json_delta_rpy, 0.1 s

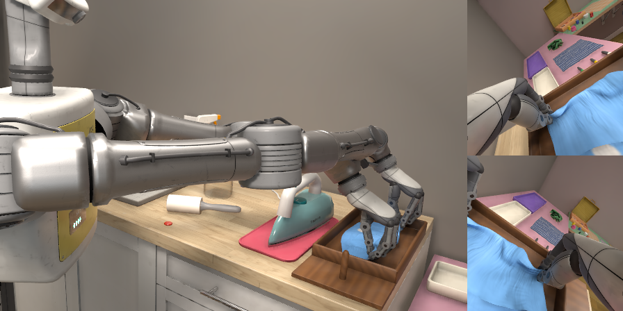R 738 143 41, 2 -1 -100, 79 -61 2, 0, tips 17 41 135, 23 56 136, 8 55 137, -11 51 131. L 875 311 42, 1 -1 -100, -83 55 -2, 0, tips 17 -44 135, 25 -56 136, 6 -55 135, -11 -51 131. Base. Camera 347 -696 471, 6 97 -25, 100 -5 5

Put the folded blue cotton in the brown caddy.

{"right": {"position": {"x": 0.0, "y": -0.1, "z": 0.8}, "thumb": {"thumb_x": -2.5, "thumb_y": -17.0, "thumb_z": 6.5}, "index": {"index_x": 2.0, "index_y": 13.5, "index_z": 4.0}, "middle": {"middle_x": 0.7, "middle_y": 12.7, "middle_z": 3.6}, "ring": {"ring_x": 0.0, "ring_y": 9.5, "ring_z": 1.0}}, "left": {"position": {"x": -0.2, "y": -0.4, "z": 0.8}, "thumb": {"thumb_x": -2.5, "thumb_y": 17.5, "thumb_z": 6.5}, "index": {"index_x": 2.5, "index_y": -14.0, "index_z": 4.5}, "middle": {"middle_x": 0.1, "middle_y": -9.5, "middle_z": 2.0}, "ring": {"ring_x": 0.0, "ring_y": -8.1, "ring_z": 0.5}}}
